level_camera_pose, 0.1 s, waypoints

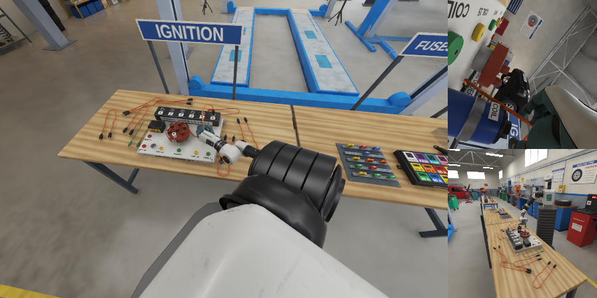R -105 582 547, -17 1 98, -96 -24 -17, 20, tips 15 21 124, 15 69 125, 7 44 74, -10 41 66, -21 39 60. Base. Head -52 55. Camera 736, 0 82 57, 100 0 0
R474645387483501598404476483020t500500500i500500500m500500500r500500500l500500500 B500500500 E500500

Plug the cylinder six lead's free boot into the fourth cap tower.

R474645387483500599404476483017t500503500i500496500m500499500 E501500
